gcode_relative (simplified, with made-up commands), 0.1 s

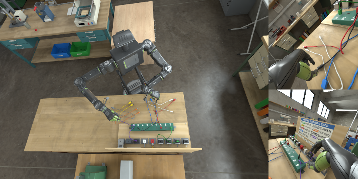R 497 -377 223, 41 46 -79, 89 0 47, 34, tips 15 22 124, 24 71 125, 7 72 125, -10 40 66, -22 39 59. L 473 40 53, 1 0 -100, -67 -74 -1, 9, tips 15 -30 124, 15 -64 126, 7 -43 74, -10 -40 66, -21 -39 60. Base. Camera 966 -262 1492, -45 10 -89, 49 86 -15

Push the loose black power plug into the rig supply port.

T1 G91 G1 X0.0 Y0.0 Z0.0 A0.0 B0.0 C0.0 S33.9
T2 G91 G1 X1.6 Y1.6 Z-9.0 A0.0 B0.0 C0.0 S9.6
